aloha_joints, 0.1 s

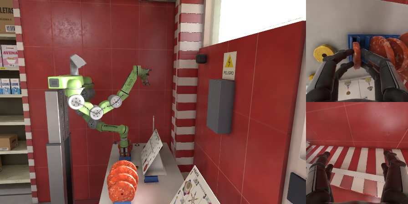R joints -19 55 50 44 72 -98 9, 647 178 773, 44 86 -26, 12 23 97, 126, tips 18 -74 147, 18 74 147, -18 74 147, -18 -74 147. L joints -28 -19 55 56 29 -119 -22, 427 68 73, 3 21 -98, -1 98 21, 14, tips 19 15 147, 18 -15 147, -18 -15 147, -18 15 147. Torso joints 769. Base. Camera 484 -1673 864, 11 98 -17, 99 -11 1
[-0.495, -0.327, 0.966, 0.974, 0.499, -2.069, -0.388, 0.11, 0.019, 0.015, 0.147, 0.018, -0.015, 0.147, -0.018, -0.015, 0.147, -0.018, 0.015, 0.147, -0.340, 0.958, 0.870, 0.772, 1.253, -1.712, 0.161, 1.00, 0.018, -0.074, 0.147, 0.018, 0.074, 0.147, -0.018, 0.074, 0.147, -0.018, -0.074, 0.147, 0.769, 0.000, 0.000, 0.000]

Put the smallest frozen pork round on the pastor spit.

[-0.492, -0.328, 0.964, 0.975, 0.496, -2.065, -0.393, 0.08, 0.019, 0.014, 0.147, 0.018, -0.014, 0.147, -0.018, -0.014, 0.147, -0.018, 0.014, 0.147, -0.340, 0.958, 0.870, 0.771, 1.253, -1.712, 0.160, 1.00, 0.018, -0.074, 0.147, 0.018, 0.074, 0.147, -0.018, 0.074, 0.147, -0.018, -0.074, 0.147, 0.769, 0.000, 0.000, 0.000]
